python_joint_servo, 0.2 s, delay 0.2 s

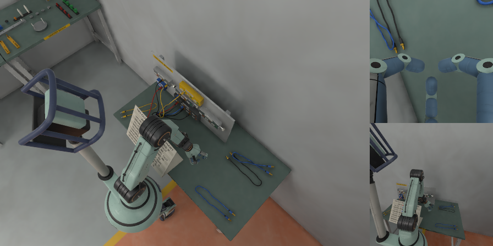R joints -3 26 134 -90 30 -34, 396 -101 913, 24 -49 -84, -48 70 -54, 23, tips 0 -19 133, 17 9 132, -17 10 132. Torso joints 304. Base. Camera 66 -338 2278, 28 32 -90, 72 -69 -2
arm.servo_j([-0.059, 0.458, 2.337, -1.564, 0.529, -0.594])
arm.gripper.move(0.023)
arm.move_thumb(0.000, -0.019, 0.133)
arm.move_index(0.017, 0.009, 0.132)
arm.move_middle(-0.017, 0.010, 0.132)
torso.move(0.304)
base.move(0.000, 0.000, 0.000)

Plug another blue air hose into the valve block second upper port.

arm.servo_j([0.178, 0.561, 2.314, -1.773, 0.507, -0.471])
arm.move_index(0.017, 0.009, 0.133)
arm.move_middle(-0.018, 0.010, 0.133)
base.move(0.000, 0.000, -0.001)
